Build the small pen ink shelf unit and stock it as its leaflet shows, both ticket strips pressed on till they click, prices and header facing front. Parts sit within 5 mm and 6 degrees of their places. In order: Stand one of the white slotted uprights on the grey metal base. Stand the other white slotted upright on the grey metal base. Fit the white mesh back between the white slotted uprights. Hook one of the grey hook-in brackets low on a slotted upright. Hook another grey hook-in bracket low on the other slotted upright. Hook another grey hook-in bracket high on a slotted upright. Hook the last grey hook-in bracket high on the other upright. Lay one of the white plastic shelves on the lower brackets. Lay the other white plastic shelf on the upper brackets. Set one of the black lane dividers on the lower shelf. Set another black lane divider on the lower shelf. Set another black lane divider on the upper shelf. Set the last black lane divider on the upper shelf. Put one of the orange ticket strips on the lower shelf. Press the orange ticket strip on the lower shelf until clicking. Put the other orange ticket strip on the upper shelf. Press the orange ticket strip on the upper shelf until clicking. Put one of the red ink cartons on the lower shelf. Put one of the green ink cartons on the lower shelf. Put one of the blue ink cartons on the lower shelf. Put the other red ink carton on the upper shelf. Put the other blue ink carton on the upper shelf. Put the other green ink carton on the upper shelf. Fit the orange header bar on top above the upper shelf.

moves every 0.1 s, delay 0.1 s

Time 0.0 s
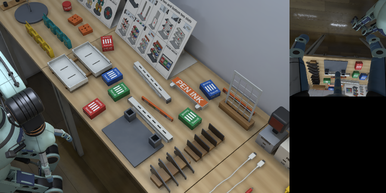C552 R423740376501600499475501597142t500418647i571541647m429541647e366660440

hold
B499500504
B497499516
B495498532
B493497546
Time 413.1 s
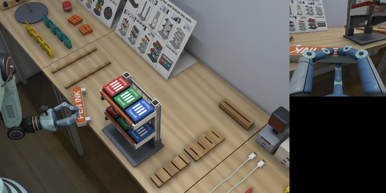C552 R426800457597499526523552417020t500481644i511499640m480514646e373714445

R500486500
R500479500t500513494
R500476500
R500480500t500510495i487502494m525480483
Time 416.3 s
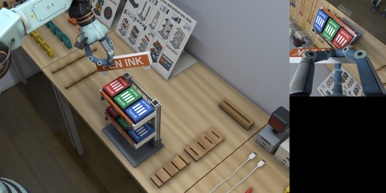C552 R467712449537587468442549566016t500486642i508498639m478514646e402651393

R528499493520523507500t500505497m527479482
R527502494519521507500
R523507495516517506500t500505498
R518512497512513504500m527480482
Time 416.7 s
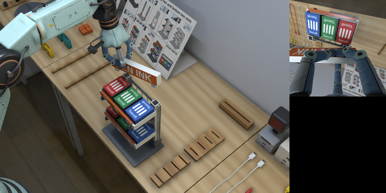C552 R479711447519597486468520593016t500487642i508498639m477514646e411653390

R510513498507508502500m528480482
R504512499503503501500
R500507500
R500502500t499504498
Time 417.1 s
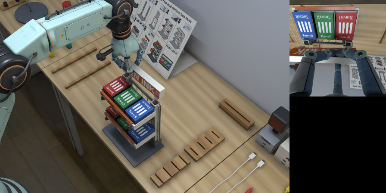C552 R485716446511599498484503599016t500487643i508498639m477514646e414654388

Ri486512496
Rm528481482
R499500500500501499500t499504498m528481481
R498503500501503498500t499504498
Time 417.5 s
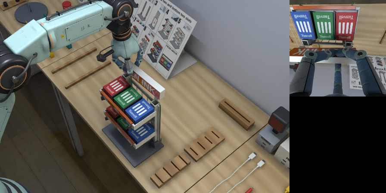C552 R486717446511599499484503599016t500487643i508498639m478514646e414654388

R497505500501504498500t499504498
R497507500500504498500t499504498m528481481
R498509500500504498500t499504498
R499510500t499503498
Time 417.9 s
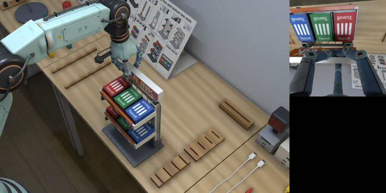C552 R485720446514599499489502599016t500487643i508498639m478515646e412653387

R500511500500501499500t499503498
R500511500t499503498
R500509500t499503498m528480481
R500506500t499503499
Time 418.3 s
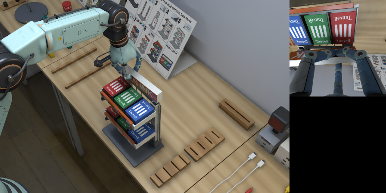C552 R485724446515599499492502600016t500487642i508498639m479515646e412653387

Rt499502499m528481481
Rt499502499
Rt499502499
Rt499502499
R501499499501500504500t499502500
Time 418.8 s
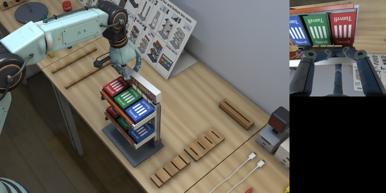C552 R484724446516599499492502600016t500487642i508498639m478515645e412652387

R502493499503501507500t499502500m529482482
R502487499503501507500t499503499i486511496
R501486499503500506500t499503499
R500492500t499503499
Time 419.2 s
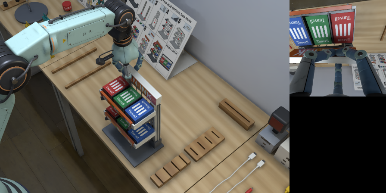C552 R485721445507600503493498600016t500486643i509498639m479515645e414654387

Rt499503499
R500500500500500500500t499502499
Rt499502498
Rt499502499
Rt499502499
R500501501498501498500t499502499
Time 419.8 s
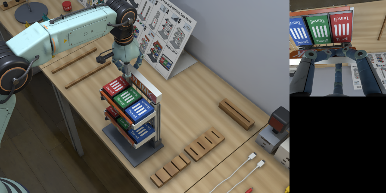C552 R485720445505600504493497600016t500486643i509498639m479515645e415654387

R501503501496502496500t499502499
R500508501t499502499
R500512500t499502499
R500512500t499502499
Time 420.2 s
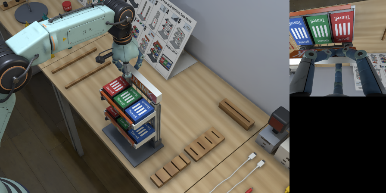C552 R485721446509600500495500600016t500486643i509498639m479515645e415654388

R500510500t499502499m529482481
R500506500t499502499
Rt499502499
Rt499502499
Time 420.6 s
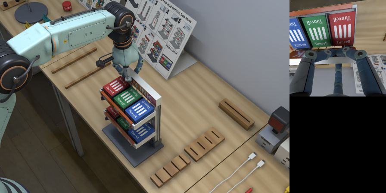C552 R485725446509600500495500600016t500486643i509498639m479515645e415654388

Rt499502499
R500502501t499501500i491505497m523486488
Ri497502499m508495497
Rt500499500i501501500m499500500
Rt500497500i503502501m498502500
Rt500495500i505503501m497502500
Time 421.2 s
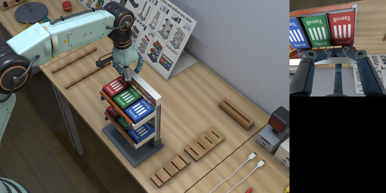C552 R485726446509600500495500600018t500486643i509498639m478516646e415654388

Rt500484502i517514505m491504500
Rt500481503i521517506m490503501
Rt500487503i517517506m495501501
Ri507508503m501498500
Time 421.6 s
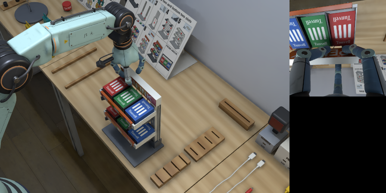C552 R485726446509600500495500600048t500469645i525511644m469519646e415655388

Rm503497500
Rt500501500
hold
R500499500
R500493500
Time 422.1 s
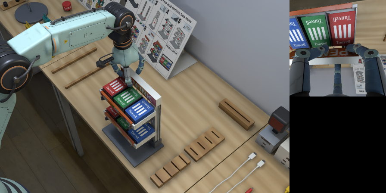C552 R485726446509600500495500600050t500467646i529516646m471517646e415655388

R500486500
R500479500
R500476500
R500480500
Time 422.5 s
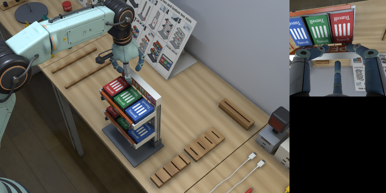C552 R485722446509600500495500600050t500467646i529516646m471516646e415654388

R500486500
R500493500
hold
hold
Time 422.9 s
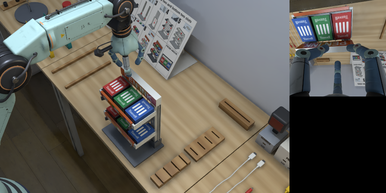C552 R485714446509600500495500600050t500467646i529516646m471516646e414654388

hold
R500492500
R498482499
R494472495
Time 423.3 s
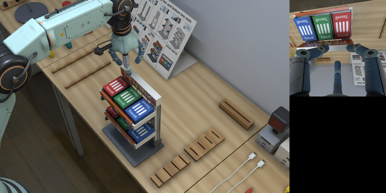C552 R485712446509600500495500600050t500467646i529516646m471516646e415654388

R491465492
R490465491
R490470492
R493478494
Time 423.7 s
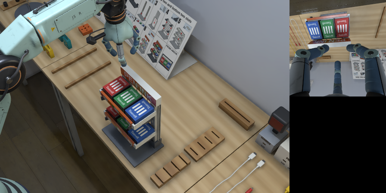C552 R481697442509600500495500600050t500467646i529516646m471516646e412652386

R495485496
R498493498
hold
R500500500
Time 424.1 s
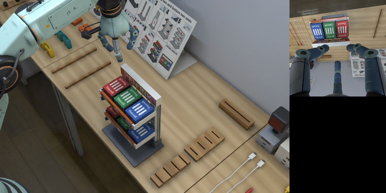C552 R479691441509600500495500600050t500467646i529516646m471516646e411651385

hold
hold
hold
hold
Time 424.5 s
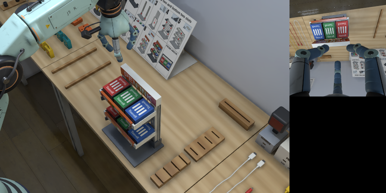C552 R479691441509600500495500600050t500467646i529516646m471516646e411651385

hold
hold
hold
hold
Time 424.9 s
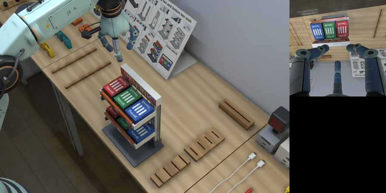C552 R479691441509600500495500600050t500467646i529516646m471516646e411651385

done
